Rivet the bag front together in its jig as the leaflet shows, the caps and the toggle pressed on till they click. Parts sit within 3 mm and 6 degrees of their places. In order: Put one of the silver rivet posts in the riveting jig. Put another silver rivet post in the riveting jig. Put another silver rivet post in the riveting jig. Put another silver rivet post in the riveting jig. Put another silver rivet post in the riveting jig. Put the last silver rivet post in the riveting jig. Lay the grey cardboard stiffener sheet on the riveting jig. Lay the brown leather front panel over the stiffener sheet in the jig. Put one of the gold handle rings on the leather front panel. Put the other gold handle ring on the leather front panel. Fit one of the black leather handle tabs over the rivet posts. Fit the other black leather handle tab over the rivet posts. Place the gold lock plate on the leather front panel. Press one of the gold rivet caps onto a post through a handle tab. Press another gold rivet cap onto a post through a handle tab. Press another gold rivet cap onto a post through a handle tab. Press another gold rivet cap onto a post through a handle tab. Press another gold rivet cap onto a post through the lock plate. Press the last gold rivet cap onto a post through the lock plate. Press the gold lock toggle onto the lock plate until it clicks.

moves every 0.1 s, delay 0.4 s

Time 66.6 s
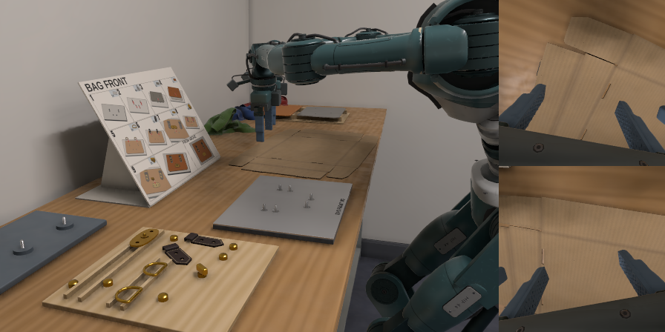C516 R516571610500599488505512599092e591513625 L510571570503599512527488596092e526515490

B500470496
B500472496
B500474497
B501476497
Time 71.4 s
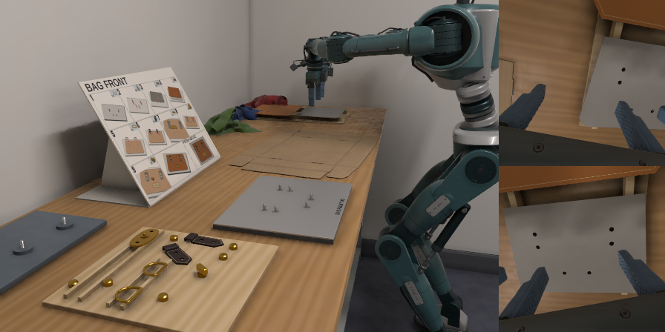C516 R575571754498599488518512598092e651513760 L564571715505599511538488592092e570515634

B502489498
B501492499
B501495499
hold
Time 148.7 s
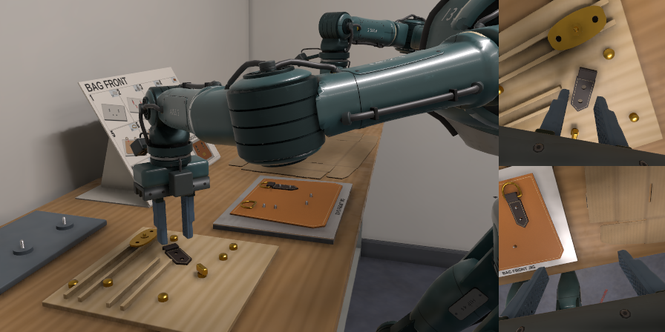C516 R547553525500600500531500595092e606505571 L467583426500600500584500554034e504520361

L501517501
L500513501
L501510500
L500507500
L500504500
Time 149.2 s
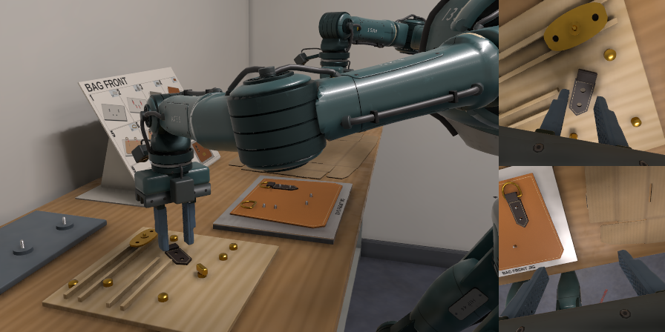C516 R547553525500600500531500595092e606505571 L468586426500600500584500554034e504521361

hold
L500501500500500500480
hold
hold
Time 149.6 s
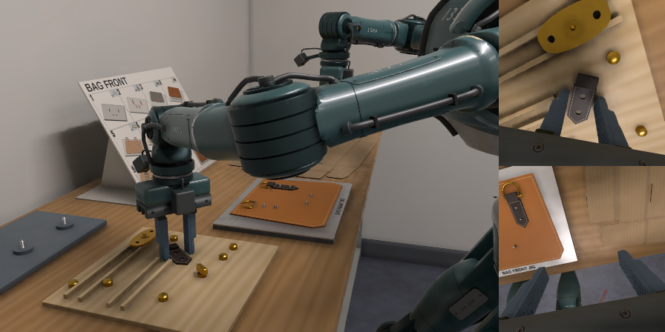C516 R547553525500600500531500595092e606505571 L468590426500600500584500554034e505523362

hold
hold
hold
L499493500
L500485500500499501500
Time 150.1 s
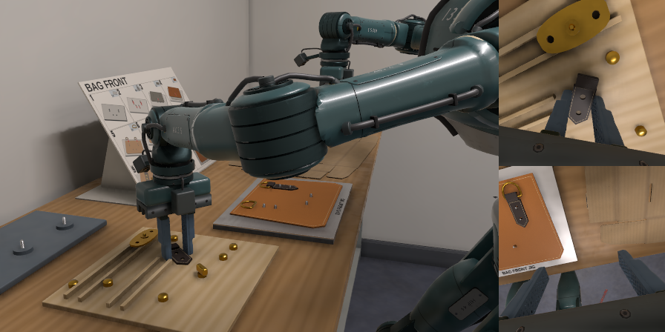C516 R547553525500600500531500595092e606505571 L468590427500600500584500554027e505523362

L503475504501497501500
L508472509500494500500
L517480521500490499500e495490510
L526490533500487500500
L532497539500485500500
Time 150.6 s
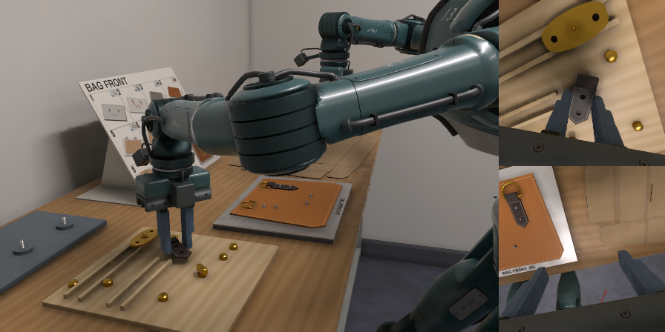C516 R547554525500600500531500595092e606505571 L468586427500600500584500555027e505522361

L533499539500484500500
L532501538500484500500
L532500539501484500500
L532500539501484500500
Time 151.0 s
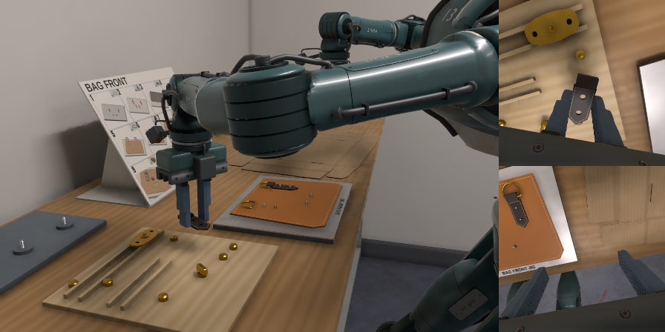C516 R547554525500600500531500595092e606505571 L477579437500600500574500567027e503519365

L532500539500485500500
L531500537500486500500e500501535
L528501533500486500500
L523504528501488500500
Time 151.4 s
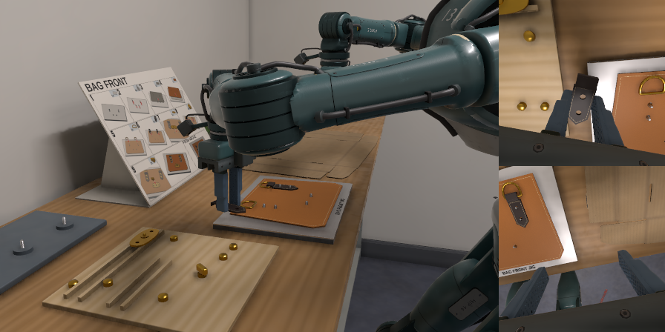C516 R547553525500600500531500595092e606505571 L491579453500600500556500583027e501521377

L518507522501491500500
L511511513500495500500
L504512506500498500500
L501509501
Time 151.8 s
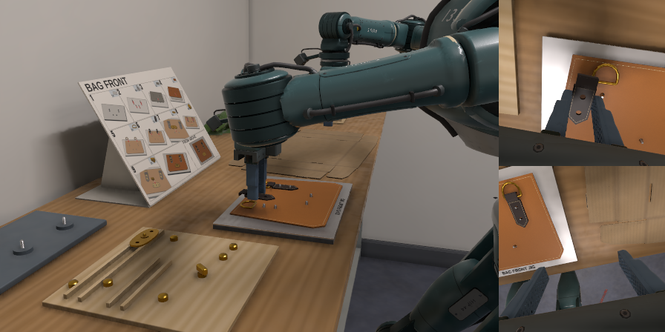C516 R547554525500600500531500595092e606505571 L503579468500600500538500593027e501523391

hold
hold
hold
L500501500
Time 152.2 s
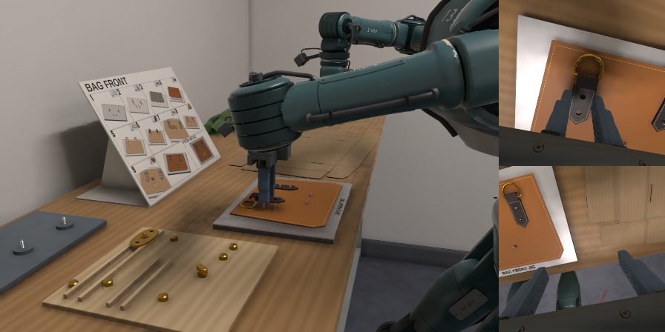C516 R547553525500600500531500595092e606505571 L507583473500600500532500595027e503526397

L500503500
L500505501500499500500
L500506501
L500506500500500500500
L500506500
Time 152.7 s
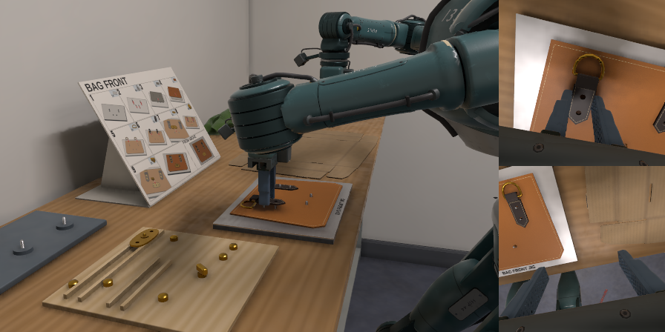C516 R547553525500600500531500595092e606505571 L507584473500600500532500595027e503526397

L500504500
hold
hold
hold
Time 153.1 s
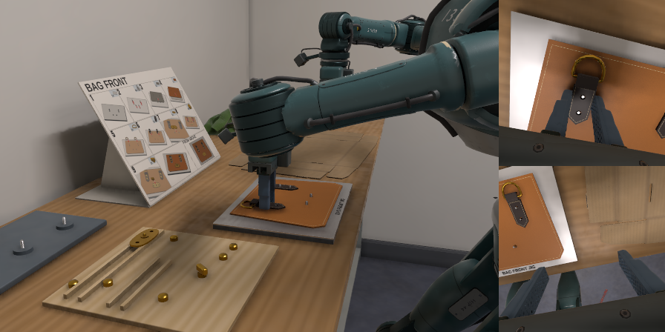C516 R547553525500600500531500595092e606505571 L507586473500600500531500595027e503528397

L500501500500500500514
L500501500500500500507
hold
hold
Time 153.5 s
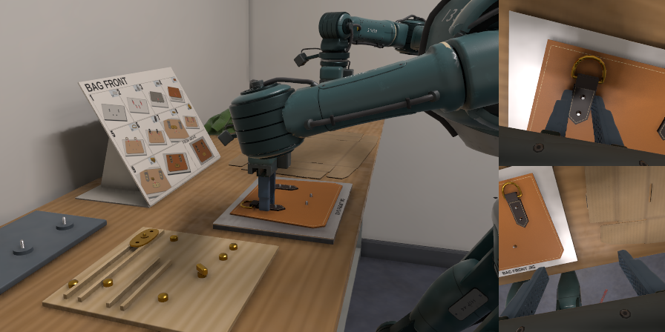C516 R547553525500600500531500595092e606505571 L507587473500600500531500595027e504528397

L501499500
L501494500
L499486499
L493478496
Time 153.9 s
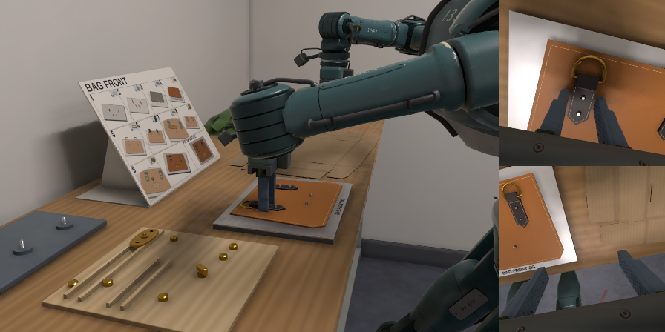C516 R547553525500600500531500595092e606505571 L507587473500600500531500595034e504528397

L485476491500500500540
L472483484500500500540
L461493477500500500540
L455498473500500500538e497493476
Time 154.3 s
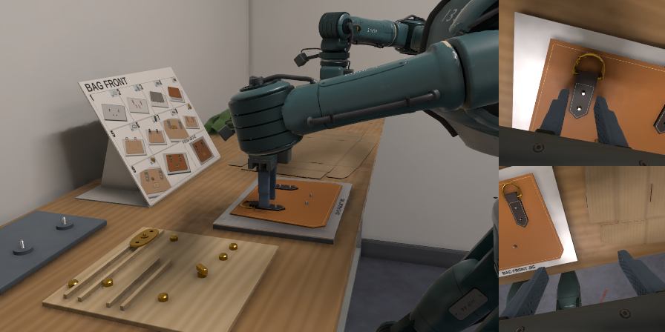C516 R547553525500600500531500595092e606505571 L507583472500600500531500595034e503527397

L455500472e498493478
L455500472e498494484
L455500472e499495485
L455500472
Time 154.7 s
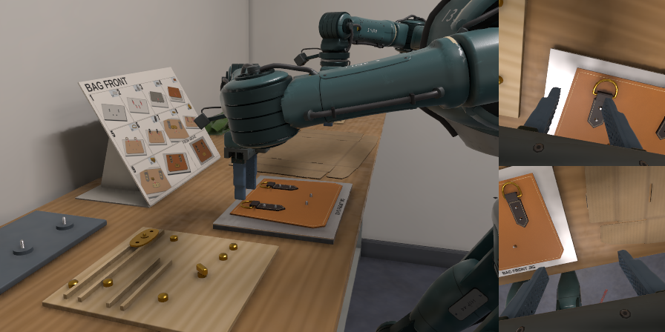C516 R547553525500600500531500595092e606505571 L494577465500600501531500595060e502523391

L455500473500500500500
L457500474
L461501476
L468504480500501500500
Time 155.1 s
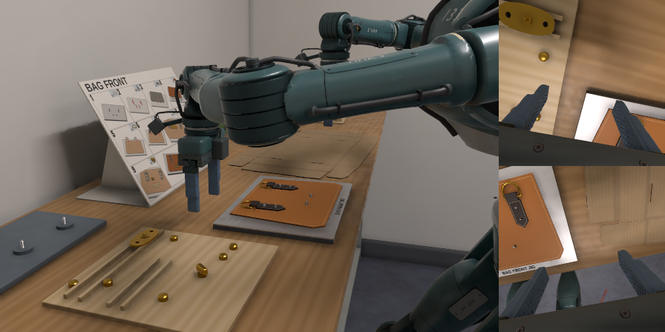C516 R547553525500600500531500595092e606505571 L475577453500600500532500595084e501520383

L474508485
L484512491
L494513496
L499509499
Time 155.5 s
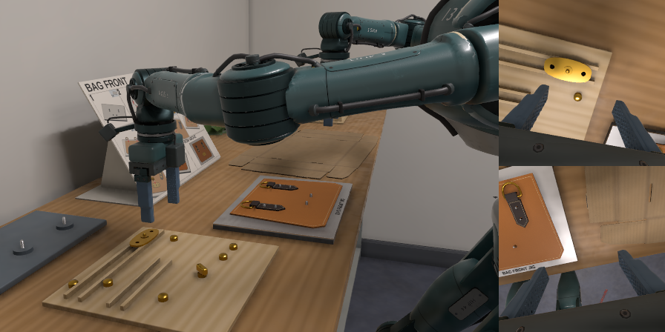C516 R547553525500600500531500595092e606505571 L457577443500600501532499595084e501519381

hold
hold
hold
hold
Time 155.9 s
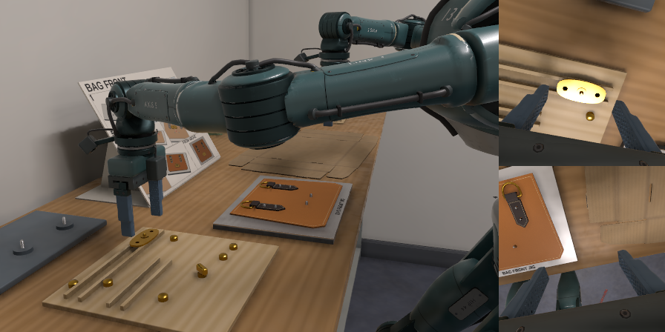C516 R547553525500600500531500595092e606505571 L451582440501600500532499595084e501521383

L500505500
L500510500
L501512500
L501510500
L500507500
L499505500
